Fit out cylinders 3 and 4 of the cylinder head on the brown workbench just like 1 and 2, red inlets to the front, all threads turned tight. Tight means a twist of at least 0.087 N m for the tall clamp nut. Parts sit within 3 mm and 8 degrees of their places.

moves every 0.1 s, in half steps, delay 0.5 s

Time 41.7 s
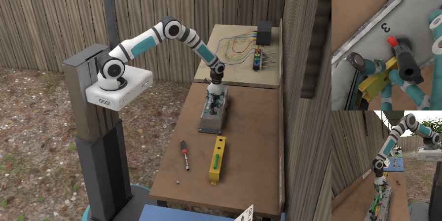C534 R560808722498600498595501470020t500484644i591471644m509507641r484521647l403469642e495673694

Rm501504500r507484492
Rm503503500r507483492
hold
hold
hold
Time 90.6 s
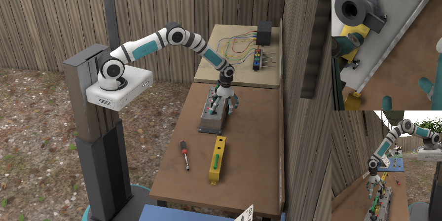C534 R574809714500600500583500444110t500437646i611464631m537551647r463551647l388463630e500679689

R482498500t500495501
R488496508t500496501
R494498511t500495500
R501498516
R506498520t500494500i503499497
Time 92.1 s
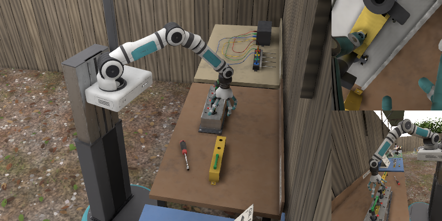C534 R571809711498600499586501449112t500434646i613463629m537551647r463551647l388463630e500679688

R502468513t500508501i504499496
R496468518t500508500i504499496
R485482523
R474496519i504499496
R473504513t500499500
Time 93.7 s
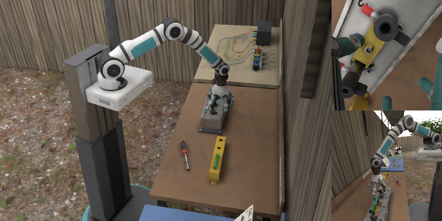C534 R567807715500600500583500444110t500437647i611464631m537551647r463551647l388464630e497673690

R524498484t500507500
R524498484t500512501
R521498486t500518501
R519498486t500524502
R515498485t500528501
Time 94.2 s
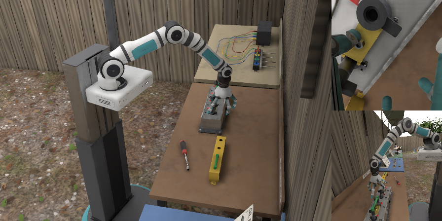C534 R571809713499600500583501444116t500427646i611464631m537551647r463551647l388464630e500678689

R510500482t500527500
R506500491t500509500
Rt500494501
Rt500489501
Rt500490500
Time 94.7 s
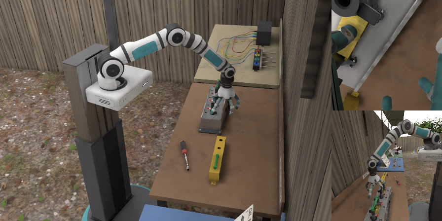C534 R575809712500600500582500443112t500433647i611464631m537551647r463551647l388464630e501680688

hold
R496496497
R496484499
R492474500
R482472507
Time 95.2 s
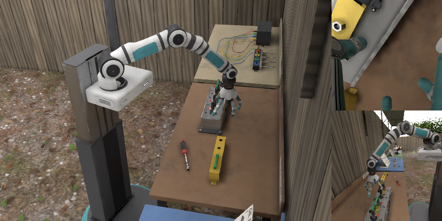C534 R577810710500600500583500444108t500440647i611464631m537551647r463551647l388464630e501681687

R471480510
R464490515
R461498519500502500500
R468504516
R477508512
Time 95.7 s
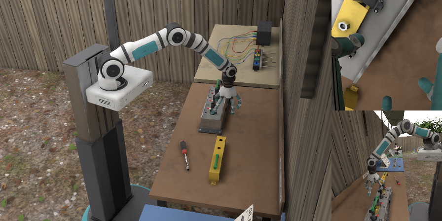C534 R575806711500600500583500444110t500437647i611464631m537551647r463551647l388464630e500677687

R486508507
R491504502
hold
hold
hold
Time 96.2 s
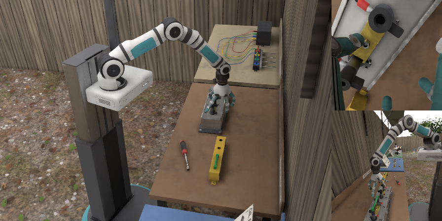C534 R567806715500600500583500444110t500437647i611464631m537551647r463551647l388464630e497673689

R493502494500520500500
R488506487500540500500
R489508483500546500500
R494506480500542500500
R502504478500524500500
R511502478500508500500
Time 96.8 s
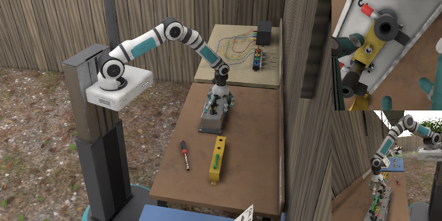C534 R567807715500600500583500444110t500437647i611464631m537551647r463551647l388464630e497673690

R515500477
R517498475t500506501
R517498477t500511501
R517498479t500517502
R514500480t500523502
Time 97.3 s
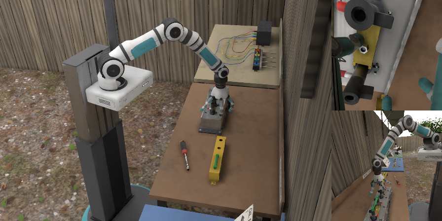C534 R566809711500600500559500419111t500436646i611464631m537551647r464551647l388464630e498673688

R512500480t500528502
R513500478t500533501
R502502478t500524499
Rt500504500
Rt500491501
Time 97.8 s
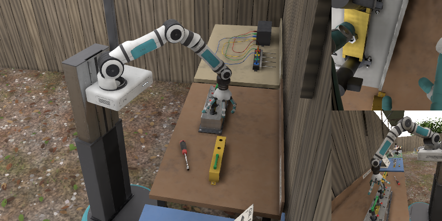C534 R569809707499600500558501419122t500418645i611464631m537551647r464551647l388464630e500675685

Rt500488501
Rt500491500
hold
hold
R499484504500490500500
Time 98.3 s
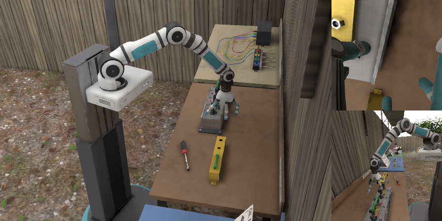C534 R572810703500600500558501418101t500450646i611464631m537551647r464551647l388464630e500676683

R502472511500480500500
R496472520500476498500
R487480526500478498500
R479490532500478500500
R477498534500478500500
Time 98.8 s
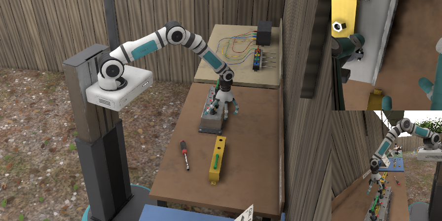C534 R571809704500600500559500419110t500437647i611464631m537551647r464551647l388464630e500675684

R477506530500478500500
R485508521500478500500
R489506512
R493504505500496500500
hold
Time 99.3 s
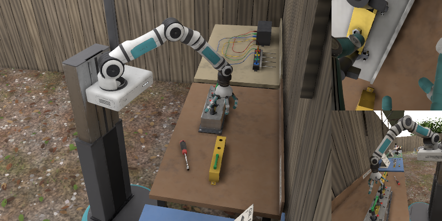C534 R570804710500600500574500432110t500437647i611464631m537551647r464551647l388464630e498672687

hold
hold
R493502494500520500500
R490506488500540500500
R491508484500546500500
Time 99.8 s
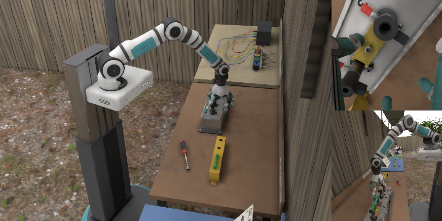C534 R567807715500600500583500444110t500437647i611464631m537551647r464551647l388464630e497673690

R494506480500542500500
R501504478500526500500
R509500477
R515498477
R517500475t500505500
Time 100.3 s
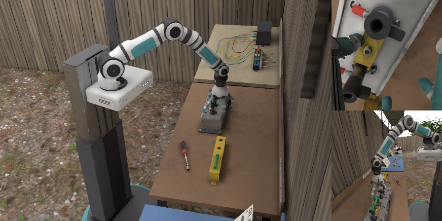C534 R566808713500600500567500426110t500437647i611464631m537551647r464551647l388464630e498673689

R515500477t500511501
R515498479500500498500t500517501
R515498479t500523502
R515498479t500528502
R515498479t500534502
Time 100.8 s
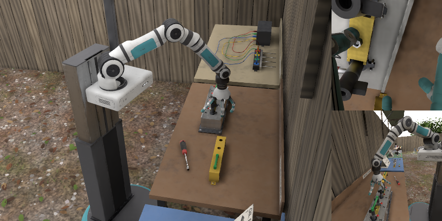C534 R567809709499600500558500419117t500426646i611464631m537551647r464551647l388464630e499674687

R515498479t500539501
R515498479t500544500
Rt500548499
Rt500551498
Rt500532497i503498497
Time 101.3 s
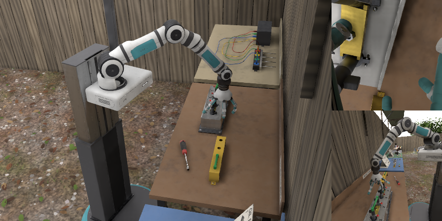C534 R569809707499600500558501419124t500415644i611464631m537551647r464551647l388464630e500675685

R498498498t500488502
Rt500476504i503499497
R494498507t500478503i501500499
R494496507t500488500
R494496507
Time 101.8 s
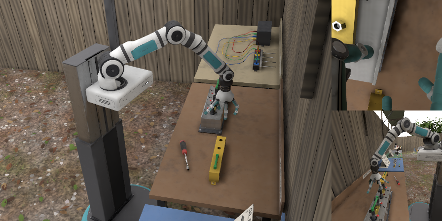C534 R572810702500600500557500418092t500463643i611464631m537551647r464551647l388464630e500675683

hold
hold
R499486506500490500500
R500474512500480500500t500498500
R496472520500476500500
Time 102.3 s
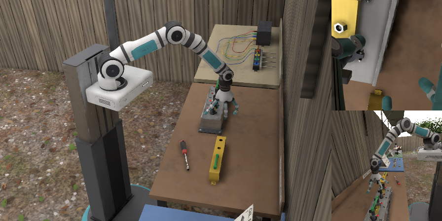C534 R571809705500600500558500419109t500438647i613463629m537551647r464551647l388464630e500675684

R487480526500476500500
R481488533500478500500
R476496536500478500500
R477506530500478500500
R483510521500480500500
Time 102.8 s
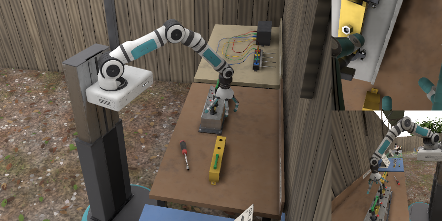C534 R571806708500600500568500426110t500437646i613463629m537551647r464551647l388464630e499673686

R489508512500488500500
R495502505
R496500501
R496498499
hold
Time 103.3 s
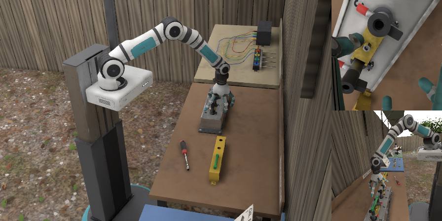C534 R567806716500600500582500442110t500437646i613463629m537551647r464551647l388464630e497672690

hold
hold
hold
R499498496
R500498492
R500498492
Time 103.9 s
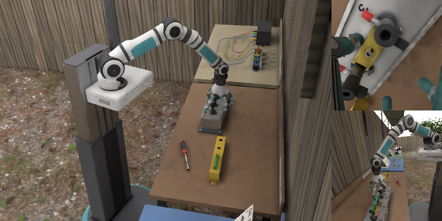C534 R566807717500600500582500443110t500437646i613463629m537551647r464551647l388464630e497673691

hold
R498496498
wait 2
R493502494500518500500
R492508488500538500500
R493508484500546500500
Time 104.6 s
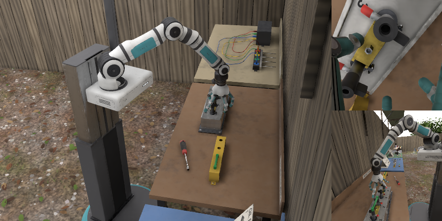C534 R567807715500600500582500443110t500437646i613463629m537551647r464551647l388464630e497673690

R494506480500542500500
R501504478500524498500
R509502477500508498500
R513500476t500502500
R516500473t500506501
R513500474t500512501
